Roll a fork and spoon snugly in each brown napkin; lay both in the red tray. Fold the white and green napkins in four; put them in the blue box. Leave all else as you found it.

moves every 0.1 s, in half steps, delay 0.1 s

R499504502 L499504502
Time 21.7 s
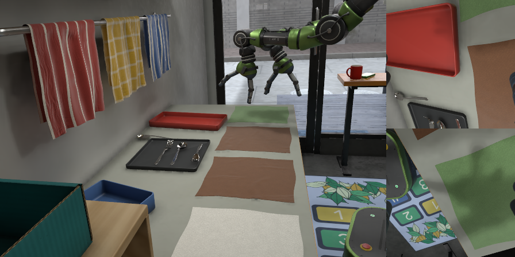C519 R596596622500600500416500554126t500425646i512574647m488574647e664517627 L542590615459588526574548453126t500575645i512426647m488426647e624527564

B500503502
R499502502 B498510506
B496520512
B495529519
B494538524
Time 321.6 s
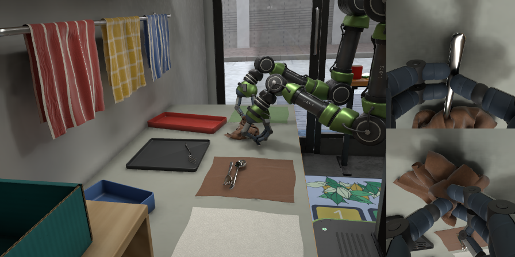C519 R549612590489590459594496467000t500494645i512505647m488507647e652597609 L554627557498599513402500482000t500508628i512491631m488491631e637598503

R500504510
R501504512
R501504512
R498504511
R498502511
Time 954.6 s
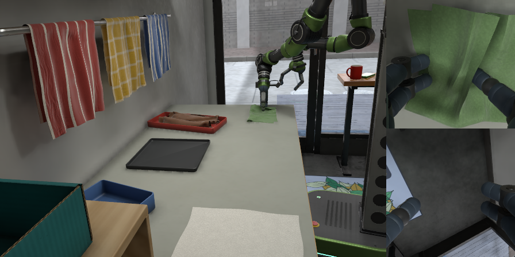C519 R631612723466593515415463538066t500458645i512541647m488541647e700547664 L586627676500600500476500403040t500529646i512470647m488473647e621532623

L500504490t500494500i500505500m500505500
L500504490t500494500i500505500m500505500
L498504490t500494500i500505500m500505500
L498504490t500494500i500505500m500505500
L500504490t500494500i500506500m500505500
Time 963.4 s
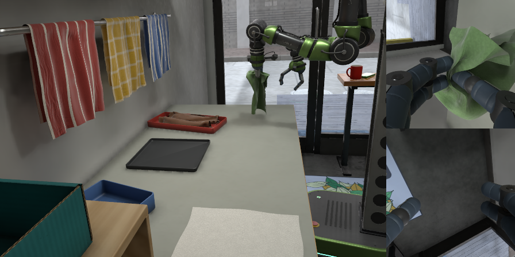C519 R631612723466593515415463538066t500458645i512541647m488541647e700547664 L572574639519563576484578439000t500510645i512495647m488492646e641548575

hold
hold
hold
hold
hold
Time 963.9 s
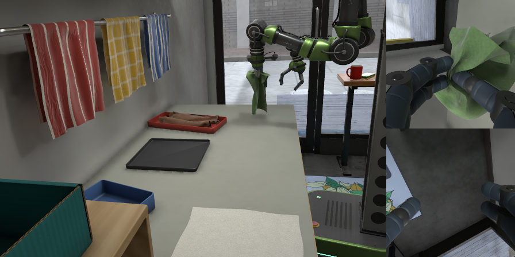C519 R631612723466593515415463538066t500458645i512541647m488541647e700547664 L572574639519563576484578439000t500510645i512495647m488492646e641548575

B500502500
B499506499
B498511497
B497517496
B496523495
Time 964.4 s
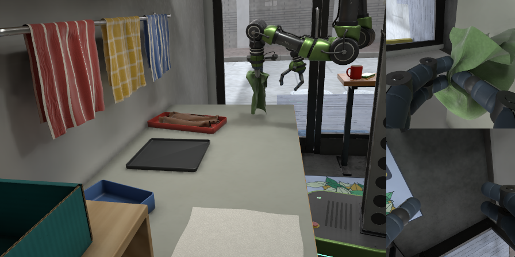C519 R631612721466593515415463538066t500458645i512541647m488541647e699547661 L572574637519563575484578439000t500510645i512495647m488492646e641548572

B495528494
B494533492
B493538491
B492542490
B492546489
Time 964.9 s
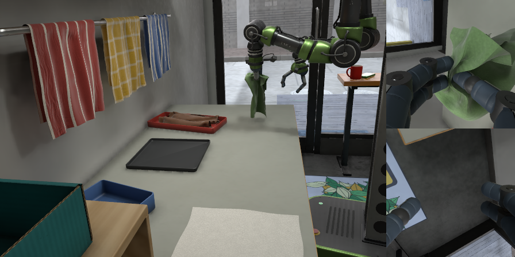C519 R630612706466593516416463540066t500458645i512541647m488541647e696547645 L568574624521563575483578440000t500510645i512495647m488492646e635548557

B491550489
B490555488
B490558487
L493506516 B490560485
B490563485
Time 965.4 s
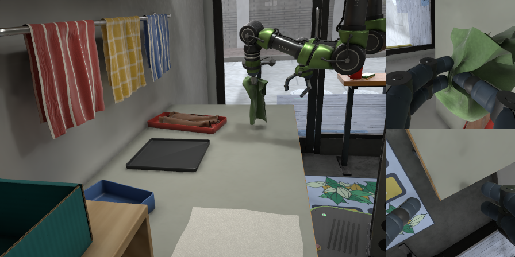C519 R627611678467593518418462544066t500458645i512541647m488541647e689547617 L561574599524562574480578441000t500510645i512495647m488492646e624548532

B489566485
B488567485
B488568484
B488570484
B488571484
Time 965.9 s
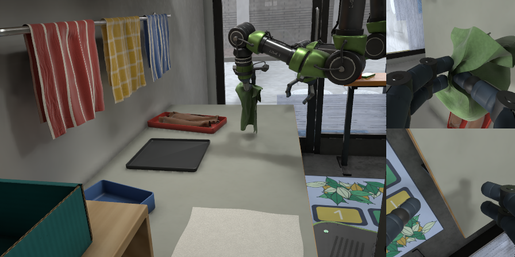C519 R621611647468593520421462549066t500458645i512541647m488541647e679547580 L551574572528563573476578442000t500510645i512495647m488492646e610548500

B488571484
B488571484
B488570484
B489569484
B489567484
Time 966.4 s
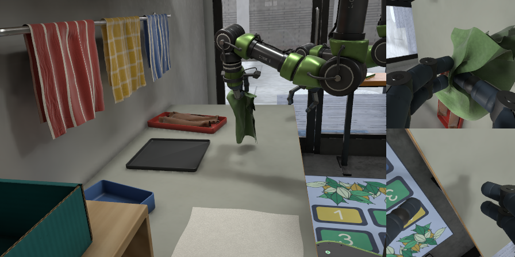C519 R613612613469593522424462554066t500458645i512541647m488541647e666547543 L539574542533563571473578444000t500510645i512495647m488492646e592548467

B489565485
B489563485
B489561486
B489558487
B490554488
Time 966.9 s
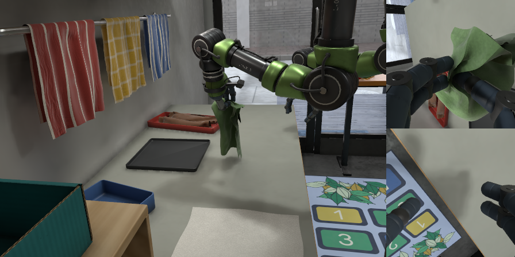C519 R602612582471593523427463558066t500458645i512541647m488541647e654547508 L524574516537562569470578445000t500510645i512495647m488492646e575548437

B492550489
B493545489
B493541490
B493537492
B494532493
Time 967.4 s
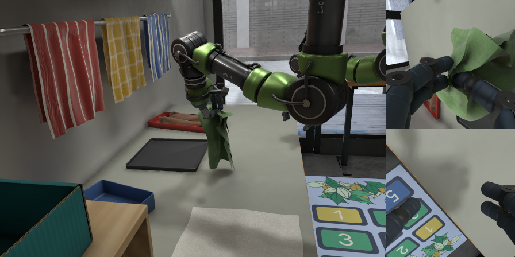C519 R593612559472593524430463561066t500458645i512541647m488541647e642547483 L512574497540562567467578447000t500510645i512495647m488492646e560548415

B495527494
B496522495
B497516496
B498511497
hold
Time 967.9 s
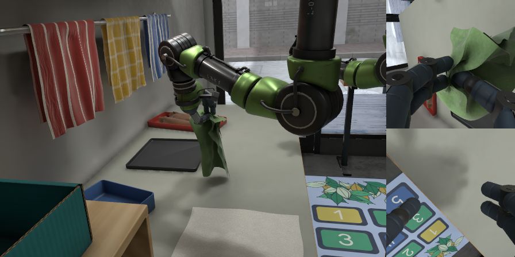C519 R589612547472593525431463562066t500458645i512541647m488541647e635547470 L506574486542562566466578447000t500510645i512495647m488492646e552548404

hold
hold
hold
hold
hold
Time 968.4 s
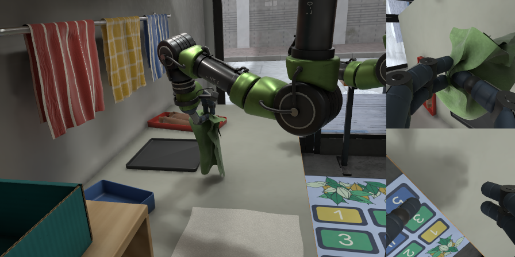C519 R589612547472593525432463563066t500458645i512541647m488541647e635547469 L506574486542563566466578447000t500510645i512495647m488492646e551548403

hold
hold
hold
hold
hold
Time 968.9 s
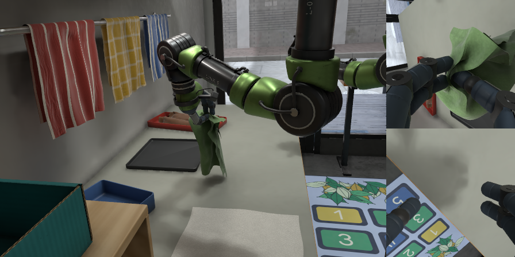C519 R589612547472593525432463563066t500458645i512541647m488541647e635547469 L506574486542563566466578447000t500510645i512495647m488492646e551548403

hold
hold
hold
hold
hold
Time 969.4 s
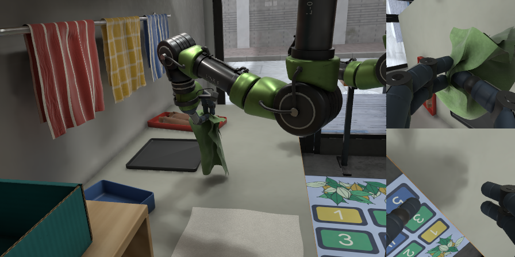C519 R589612547472593525432463563066t500458645i512541647m488541647e635547469 L506574486542563566466578447000t500510645i512495647m488492646e551548403

hold
hold
hold
hold
hold
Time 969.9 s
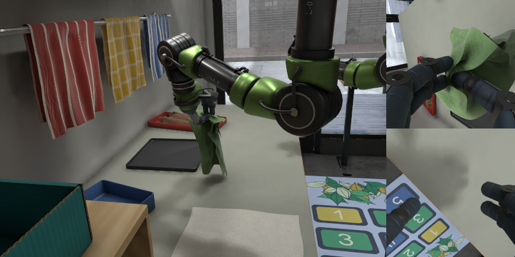C519 R589612547472593525432463563066t500458645i512541647m488541647e635547469 L506574486542563566466578447000t500510645i512495647m488492646e551548403

hold
hold
hold
hold
hold
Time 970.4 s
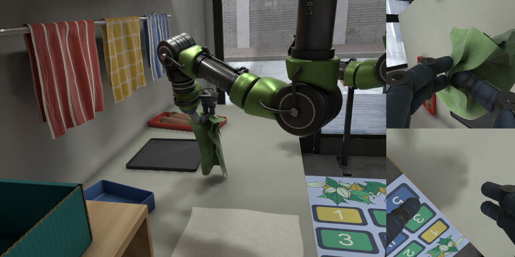C519 R589612547472593525432463563066t500458645i512541647m488541647e635547469 L506574486542563566466578447000t500510645i512495647m488492646e551548403

hold
hold
hold
hold
L472502503502498500500
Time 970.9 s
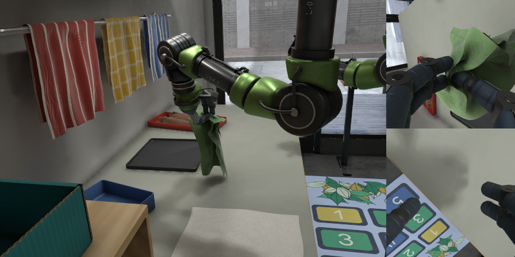C519 R589612547472593525432463563066t500458645i512541647m488541647e635547469 L506574486542563566466578447000t500510645i512495647m488492646e551548403

L440504508503498497500
L416508512505498497500
L409508513507496496500
L407508514507496496500
L408508511505496497500
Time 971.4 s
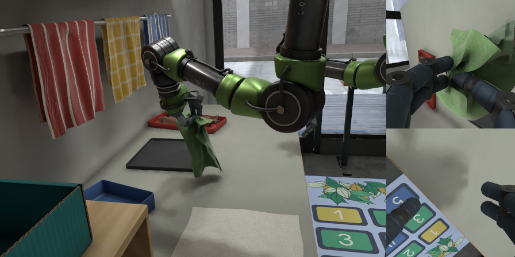C519 R589612547472593525432463563066t500458645i512541647m488541647e635547469 L494575488542560568468580449000t500510645i512495647m488492646e544548409

L410506509503496497500
L411506505502496500500
L413506504500494500500
L413506504500494502500
L415506504500494500500
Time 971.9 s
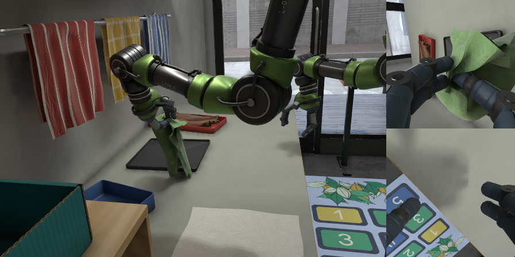C519 R589612547472593525432463563066t500458645i512541647m488541647e635547469 L477577490542557571471582451000t500510645i512495647m488492646e530545416

L416508501499494502500
L433512493491496506500
L453518482484498510500
L468522477480498513500
L475526473477500514500
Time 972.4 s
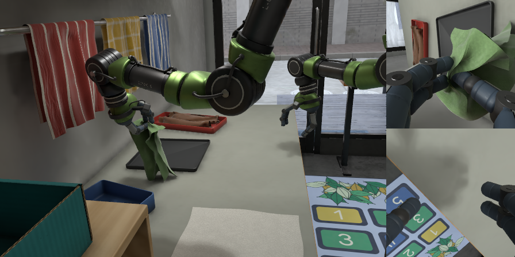C519 R589612547472593525432463563066t500458645i512541647m488541647e635547469 L459580490538560570471580447000t500510645i512495647m488492646e519541420

L476530467471500515500
L476534458465500518500
L474538453462500521500
L476540450460500522500
L478536452461500519500
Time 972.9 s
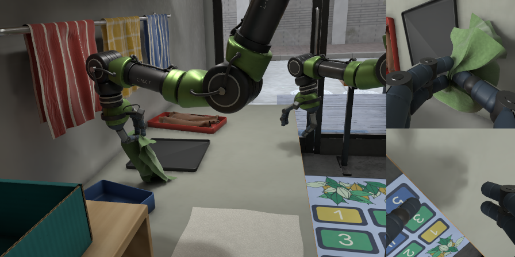C519 R589612547472593525432463563066t500458645i512541647m488541647e635547469 L453587482530578555463563432000t500510645i512495647m488492646e518540421

L479530454465500518500
L480524458467500518500
L480524458469500518500
L480524458469500518500
L480524459471500515500
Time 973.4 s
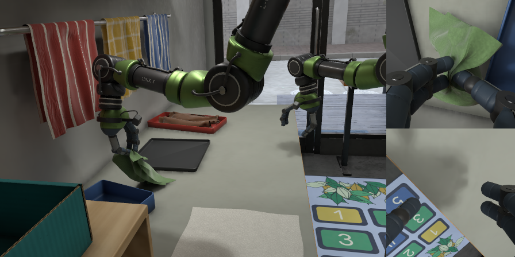C519 R589612547472593525432463563066t500458645i512541647m488541647e635547469 L448594472519592534456539419000t500510645i512495647m488492646e519540423

L487516472480500511500
hold
hold
L501498498499500502500
L501498498
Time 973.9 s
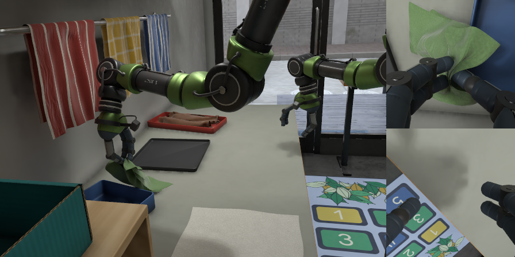C519 R589612547472593525432463563066t500458645i512541647m488541647e635547469 L445598467512597522454525415000t500510645i512495647m488492646e520540423

hold
hold
L489510478496500501500
L478522458495500503500
L468532442493498504500
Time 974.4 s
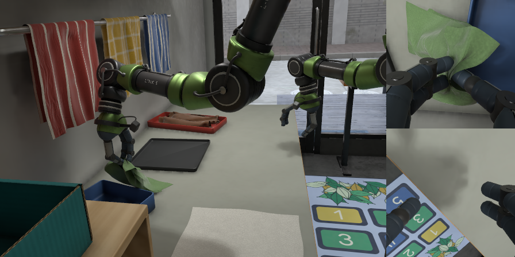C519 R589612547472593525432463563066t500458645i512541647m488541647e635547469 L444598465511597520453523415000t500510645i512495647m488492646e520541423

L466534436493498504500
L464528436495500503500
L466520436497500503500
L467514438
L469512438499500502500
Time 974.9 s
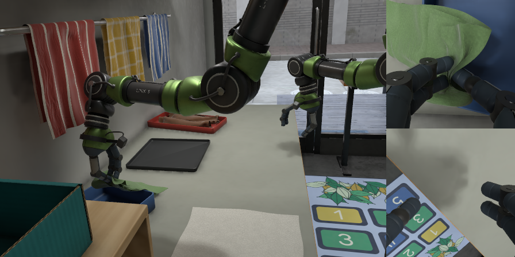C519 R589612547472593525432463563066t500458645i512541647m488541647e635547469 L437605453509598517454519414000t500510645i512495647m488492646e517540420

L469510438497500503500
L470510441
L478506458
hold
hold
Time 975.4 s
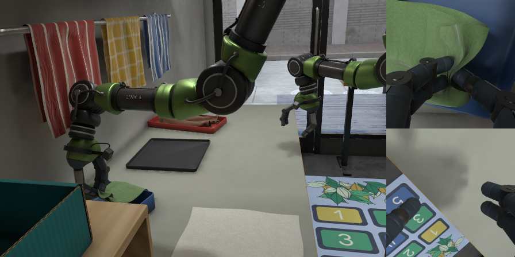C519 R589612547472593525432463563066t500458645i512541647m488541647e635547469 L430607441508598516453518413000t500510645i512495647m488492646e514540417

hold
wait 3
L502496500
L504494501
hold
hold
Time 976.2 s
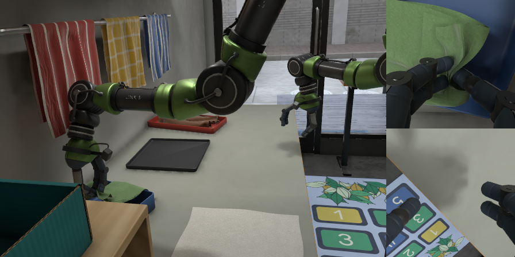C519 R589612547472593525432463563066t500458645i512541647m488541647e635547469 L430606441508598515453517413000t500510645i512495647m488492646e514540417

hold
L488502484502500500500
L474504469504500501500
L465506457507500503500
L462506453509500502500
L467506456509500502500
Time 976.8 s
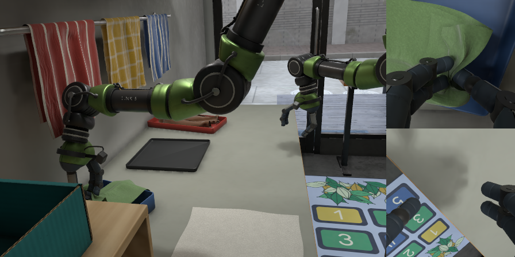C519 R589612547472593525432463563066t500458645i512541647m488541647e635547469 L427607438508598517453519414000t500510645i512495647m488492646e512539416

L472502459508500500500
L477502462508500500500
L477500464508500500500
L480500466508500500500
L480500468508500500500
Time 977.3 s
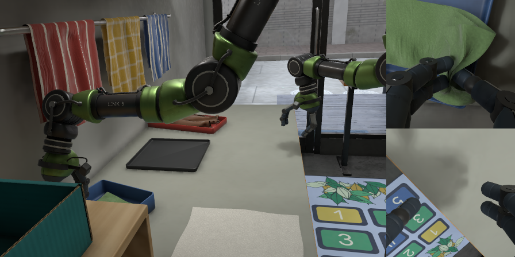C519 R589612547472593525432463563066t500458645i512541647m488541647e635547469 L420608429508597523453524415000t500510645i512495647m488492646e508537413

L486498477
hold
L499498496500500500500
hold
L502498500
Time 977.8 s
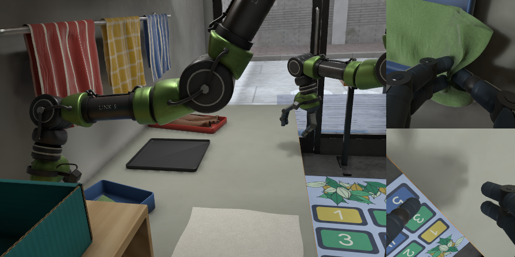C519 R589612546472593525432463563066t500458645i512541647m488541647e635547469 L417608425508596527453528416000t500510645i512495647m488492646e505536411

hold
L504500501505500497500
L505504503512502491500
L508508506520502487500
L508510506523502484500
L508510508524500482500
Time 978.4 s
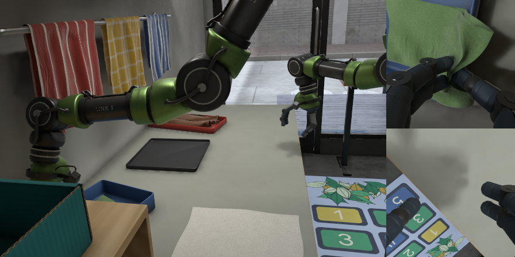C519 R589612547472593525432463563066t500458645i512541647m488541647e635547469 L418609426512594532454534418000t500510645i512495647m488492646e503535410

L508510508524500482500
L508506506522500487500
L507504504
L504500501505500497500
hold
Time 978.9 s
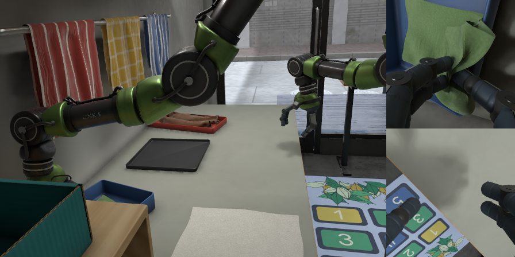C519 R588612546472593525432463563066t500458645i512541647m488541647e635547469 L419611428522586545458550424000t500510645i512495647m488492646e497531408

hold
hold
L509500510501500498500
L517502519503500497500
L522502526505500495500
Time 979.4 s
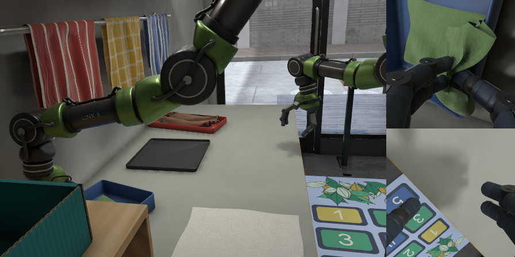C519 R589612546472593525432463563066t500458645i512541647m488541647e635547469 L420612429524585547459552425000t500510645i512495647m488492646e497531408

L525504527507500494500
L525504529507500494500
L525504529507500494500
L523504529507500496500
L523504529507500496500
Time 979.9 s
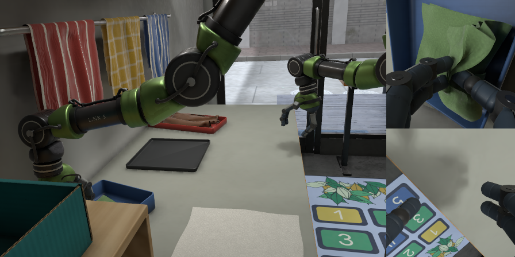C519 R589612546472593525432463563066t500458645i512541647m488541647e635547469 L425613434527582550461557427000t500510645i512495647m488492646e499532409

L523506527
L523506527505500497500
L523506529505500497500
L523506529505500497500
L523506529505500497500
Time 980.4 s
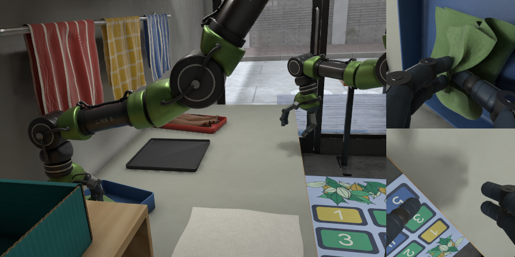C519 R589612546472593525432463563066t500458645i512541647m488541647e635547469 L429614441529580553463561430000t500510645i512495647m488492646e501533411

L522504526506500499500
L517502519
hold
hold
hold
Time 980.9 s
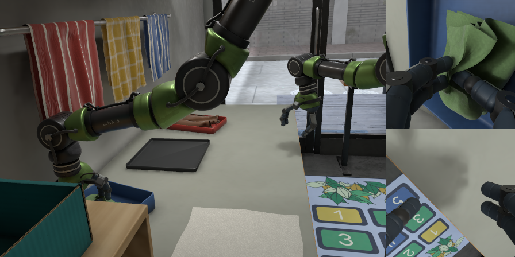C519 R589612547472593525432463563066t500458645i512541647m488541647e635547469 L432615445529578556463563432000t500510645i512495647m488492646e504535411

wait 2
L502506500494500501500
L504516499491500504500
L504522499485500508500
L504524499484500510500
L501522498477500514500
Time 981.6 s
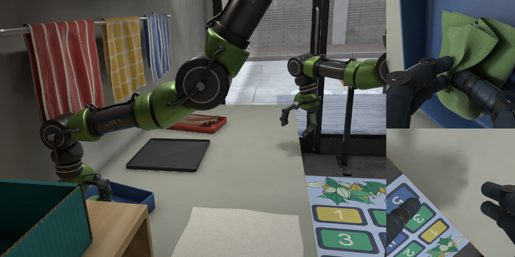C519 R589612547472593525432463563066t500458645i512541647m488541647e635547469 L432618445528581552462559429000t500510645i512495647m488492646e504535412

L501518496471500515500
L499516496465500518500
L499514496463500519500
L499510496465500518500
L499506496469500518500
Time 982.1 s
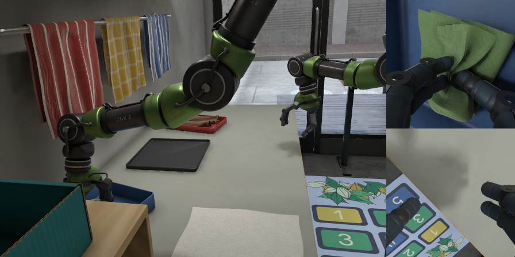C519 R589612547472593525432463563066t500458645i512541647m488541647e635547469 L432622444519592534457539419000t500510645i512495647m488492646e508537416

L499506496471500517500
L501506496471500517500
L501506496471500515500
L501504498473500515500
L500502498480500511500
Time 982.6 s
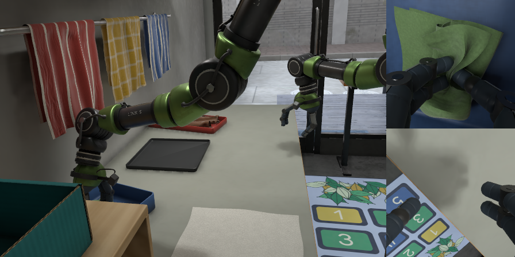C519 R589612547472593525432463563066t500458645i512541647m488541647e635547469 L431624442507599514453515413000t500510645i512495647m488492646e511538419

hold
L501500498
hold
hold
hold
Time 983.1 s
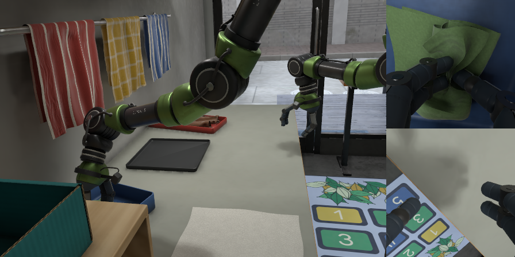C519 R589612547472593525432463563066t500458645i512541647m488541647e635547469 L431625442502600505453505412000t500510645i512495647m488492646e512538421

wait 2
L499496494498500500500
L498494490495500503500
L495492487493500504500
L494492485493500504500
L494494485493500504500
L494498483493500504500
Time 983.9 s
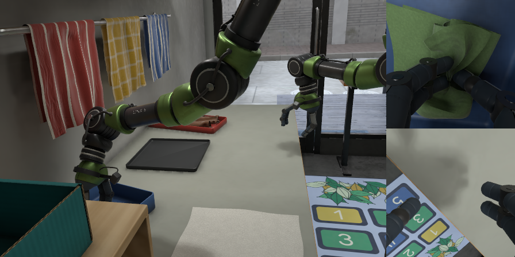C519 R589612547472593525432463563066t500458645i512541647m488541647e635547469 L430624440501600502453502412000t500510645i512495647m488492646e512538421

L493500481
L492502481495500503500
L494504485499500502500
L496506491500500500500
L499506494504500499500
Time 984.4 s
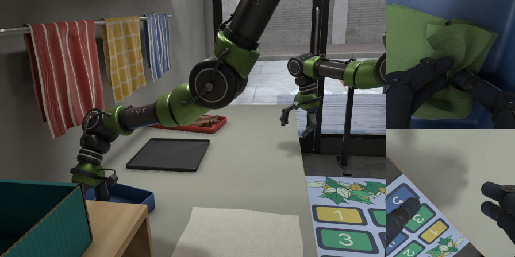C519 R589612547472593525432463563066t500458645i512541647m488541647e635547469 L428624436499600498453497412000t500510645i512495647m488492646e511537421

L499506494505500497500
hold
hold
L502502500
hold
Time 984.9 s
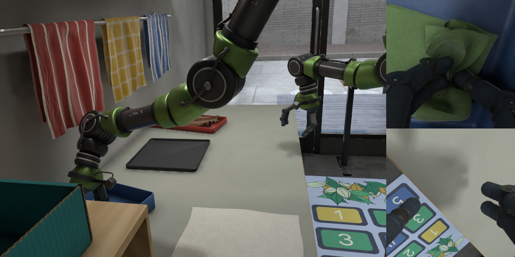C519 R589612547472593525432463563066t500458645i512541647m488541647e635547469 L428625436500600500453500412000t500510645i512495647m488493646e510537420

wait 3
L502496501
L505490505
L509490510
L512494518502500500500
L513496522
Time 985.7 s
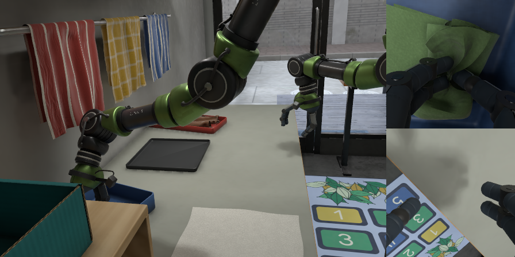C519 R589612547472593525432463563066t500458645i512541647m488541647e635547469 L428624437500600500453501412000t500510645i512495647m488493646e511537420

L516498523504500499500
L516498523
L516498523504500499500
L516498523503500497500
L516498523503500497500
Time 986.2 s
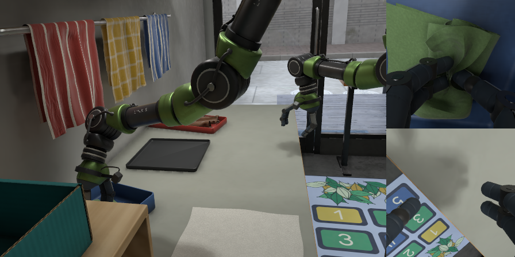C519 R589612547472593525432463563066t500458645i512541647m488541647e635547469 L431624442501600503453503412000t500510645i512495647m488493646e512538421

L516500523
L513498522504500499500
L510498516
hold
hold
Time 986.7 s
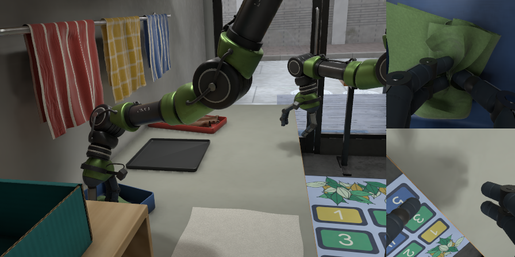C519 R589612547472593525432463563066t500458645i512541647m488541647e635547469 L434624446502600505453505412000t500510645i512495647m488493646e513538422

hold
hold
L499488494
L498476490
L497468486
L494466485
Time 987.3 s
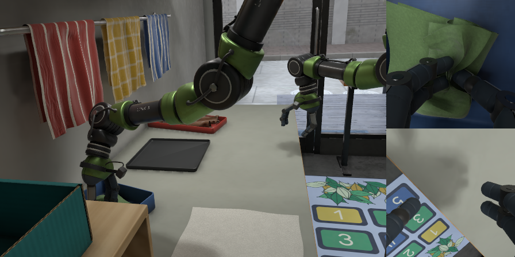C519 R589612547472593525432463563066t500458645i512541647m488541647e635547469 L433622445502600505453505412000t500510645i512495647m488493646e514538422

L491470478498500500500
L487474472495500503500
L484478467493500504500
L483482465491500504500
L486490466489500505500
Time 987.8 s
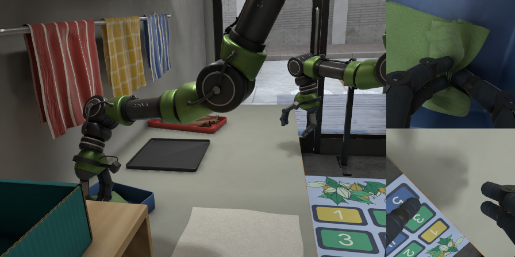C519 R589612547472593525432463563066t500458645i512541647m488541647e635547469 L430617440501600502453502412000t500510645i512495647m488493646e515539420

L487500472487500507500
L488506476485500508500
L491510478485500508500
L491510480485502508500
L491510480487500507500
